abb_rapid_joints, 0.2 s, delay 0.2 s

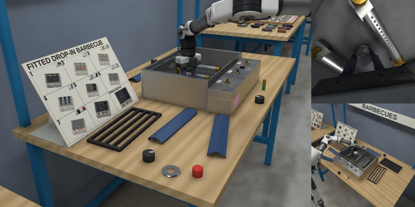R joints -34 96 117 77 75 70 -10, 822 11 49, -7 3 -100, -46 -89 0, 43. Torso joints 670. Base. Camera 299 1219 543, 46 -79 -42, -87 -49 -2
MoveAbsJ [-34.5,96.4,117.3,76.5,75.4,69.7,-9.5], vmax, fine, tool0;
g_MoveTo 42.6;
Set_torso [670.0];
Set_base [0.0,0.0,0.0];

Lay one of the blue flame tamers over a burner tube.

MoveAbsJ [-34.6,96.6,117.2,76.7,75.2,69.8,-9.5], vmax, fine, tool0;
g_MoveTo 54.6;
Set_base [0.1,0.1,0.0];
